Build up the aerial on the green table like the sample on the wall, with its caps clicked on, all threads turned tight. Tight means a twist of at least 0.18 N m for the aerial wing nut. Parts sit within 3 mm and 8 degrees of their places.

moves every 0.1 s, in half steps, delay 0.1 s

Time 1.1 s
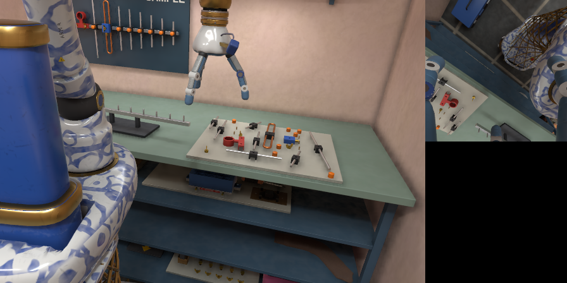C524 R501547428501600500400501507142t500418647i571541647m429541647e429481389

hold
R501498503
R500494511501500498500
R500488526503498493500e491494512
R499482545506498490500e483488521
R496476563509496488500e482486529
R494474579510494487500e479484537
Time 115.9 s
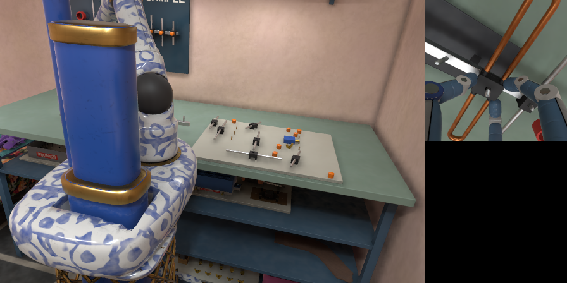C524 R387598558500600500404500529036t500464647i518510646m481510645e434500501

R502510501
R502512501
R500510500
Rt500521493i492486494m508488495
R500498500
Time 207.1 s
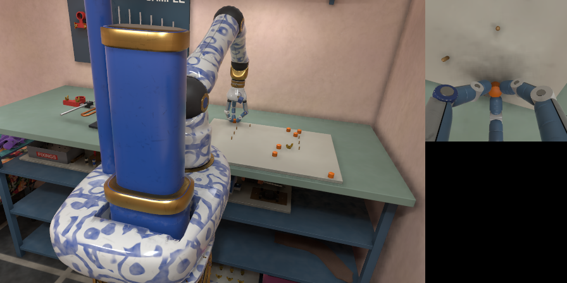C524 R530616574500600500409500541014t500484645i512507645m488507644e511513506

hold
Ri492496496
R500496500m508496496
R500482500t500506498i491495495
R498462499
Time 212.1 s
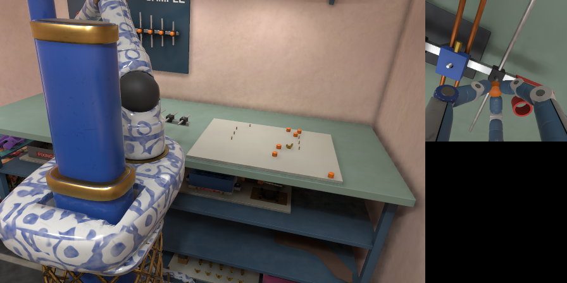C524 R373590563500600499409500541013t500484645i512507645m488507645e422502504

R500510500
R500512500
R501512498
R500510500
R500510500
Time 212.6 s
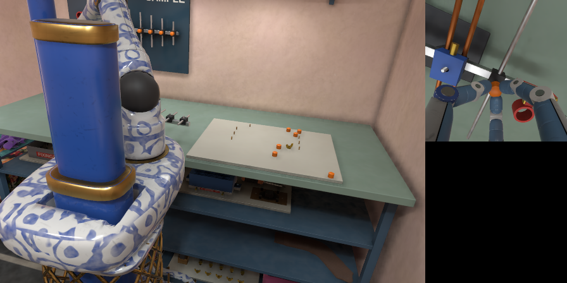C524 R372593562499600498409500541013t500484645i512507645m488507645e421503505

R500510500
R500510500
R502512501
R503508499
hold
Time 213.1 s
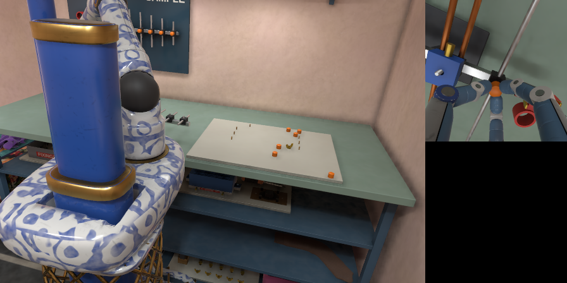C524 R372596563499600498409500541013t500485645i512507645m488507645e421504506

hold
R502500501t500507496i488493492m510494494
R502502501t500514492i480488486m518489488
R502504501t500518489i476486481m522486483
R502506501
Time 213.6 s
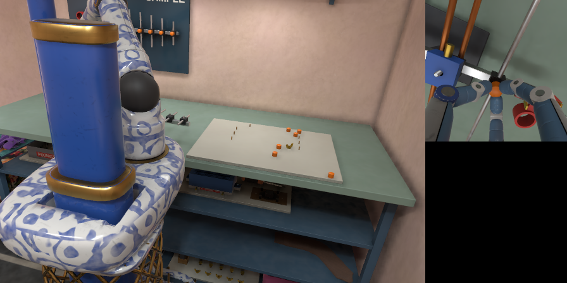C524 R372596563499600498409500541012t500485644i512507645m489507645e421504506

R503508499t500517490m522487484
R503512499
R502516501i477486483
R502516501
R500500500500500500500
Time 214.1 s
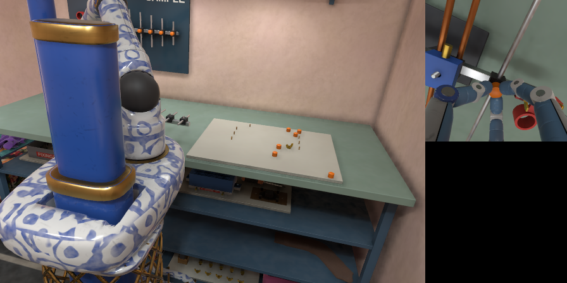C524 R372597563499600498409500541011t500486644i511507644m489507644e421505506

R502500501
hold
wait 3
R502502501498500499500t500515492i478488485m520488487
R502500501t500507497i490494494m509494495
Rt500499500i500500501m501500500
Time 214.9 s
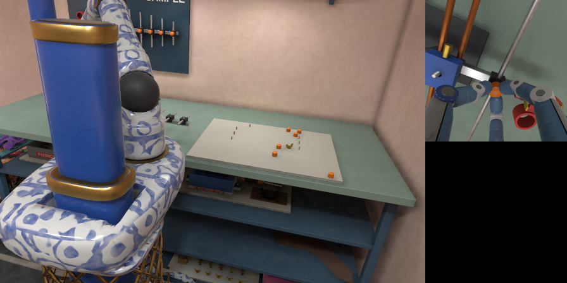C524 R372597563499600498409500541011t500486644i511507644m489507644e421505506

Ri501500500m499500500
Rt500498500i501500500m499501500
Ri501501499m498501499
Rt500496500i503501500m497501500
R501494498i504502500m495502500
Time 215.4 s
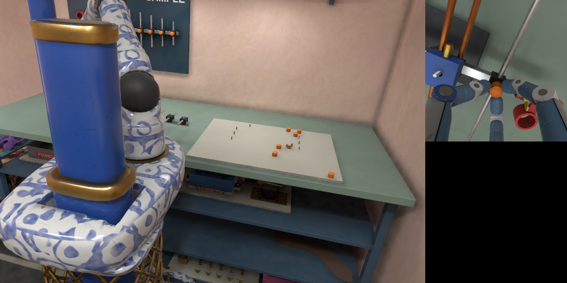C524 R372597563499600497409500541017t500483645i514508645m487509644e421505506

R500480500t500490501i511506501m490505501
R507464499t500491502m490505502
R528456494500502500500t500492502i507504502m492504502
R559460487500504500500i503502501
R594476479501504498500
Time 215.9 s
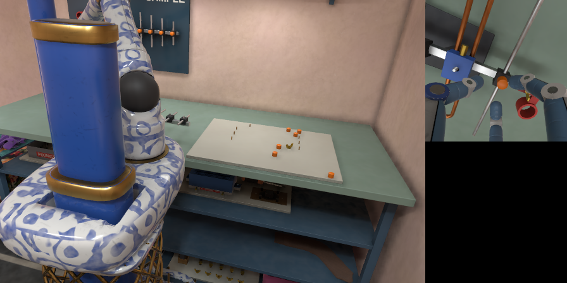C524 R377589562499600498409500542041t500472646i525514646m476514646e424501504

R622492475501506498500t500499500i501501500m499501500
R637496470500508500500
R639498469498508499500
R639498469498506499500
R639498469498506499500
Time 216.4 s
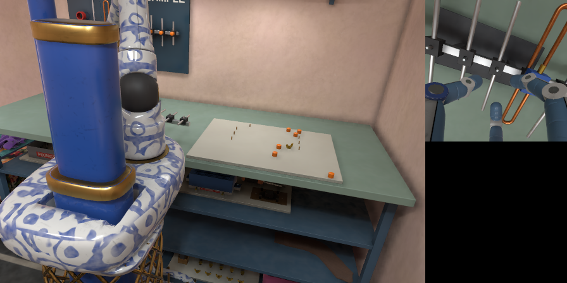C524 R411588554499600499412500547044t500470647i526515646m474515646e441486493

R640500467499506497500
R640500467499508497500
R638502467501508498500
R637504464500506500500
R637506460498506499500
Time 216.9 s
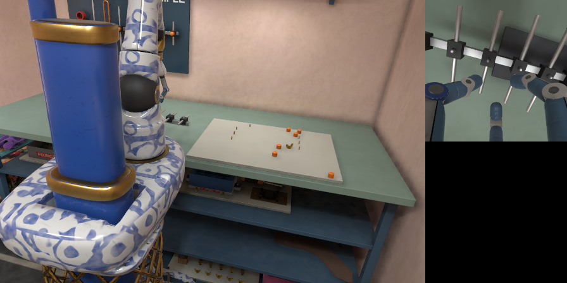C524 R450588545499600500415499553044t500470647i526515646m474515646e454479481

R635510457499508497500
R634512454501508498500
R633512452501508498500
R632514449499508497500
R630516449499506497500
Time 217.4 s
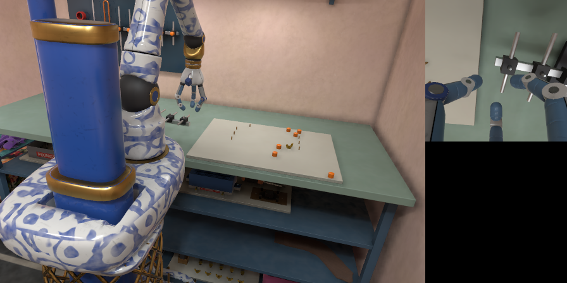C524 R487591532499600500419499559044t500470647i526515646m474515646e463477474

R631518447501506498500
R630522444501508498500
R629522441501508498500
R627524441501508498500
R628526437501508498500
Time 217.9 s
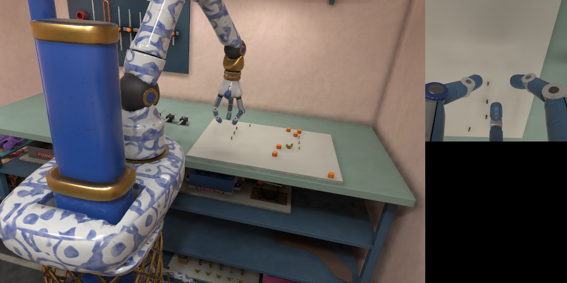C524 R522597517499600500423499564044t500470647i526515646m474515646e477480474

R625526436499506497500e564530506
R617526439499506497500e563532504
R606524445501506496500e561534498
R588522453501506498500
R566516464
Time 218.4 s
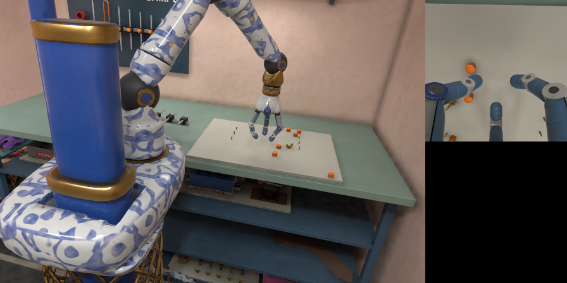C524 R553603500499600500427499569044t500470647i526515646m474515646e495489475

R543510478501502498500
R524506488
hold
R502500501
hold
hold
